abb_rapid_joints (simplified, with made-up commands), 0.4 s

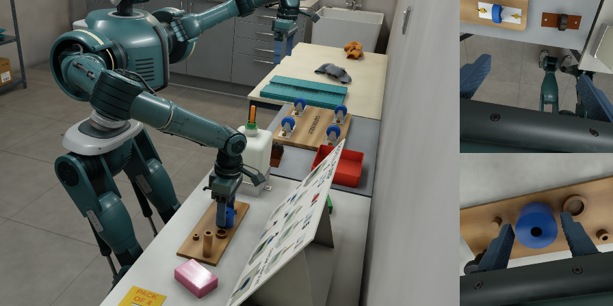R joints 101 40 -125 99 -87 61 -129, 463 -208 40, 1 0 -100, 9 -100 0, 60. L joints 124 60 -99 101 -69 106 -137, 418 307 332, 0 0 -100, 0 -100 0, 110. Torso joints 383. Base. Camera 811 -1091 707, -33 83 -46, 91 40 7
T_ROB_R: MoveAbsJ [100.7,39.8,-125.0,99.4,-86.5,60.8,-129.0], v10, fine, tool0;
T_ROB_R: g_MoveTo 60.3;
T_ROB_L: MoveAbsJ [123.5,60.1,-99.1,101.3,-69.5,106.2,-137.2], v10, fine, tool0;
T_ROB_L: g_MoveTo 110.0;
Set_torso [382.7];
Set_base [0.0,0.0,0.0];

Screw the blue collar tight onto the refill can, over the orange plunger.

T_ROB_R: MoveAbsJ [100.7,39.8,-125.0,99.5,-86.5,60.8,-129.0], v10, fine, tool0;
T_ROB_R: g_MoveTo 43.3;
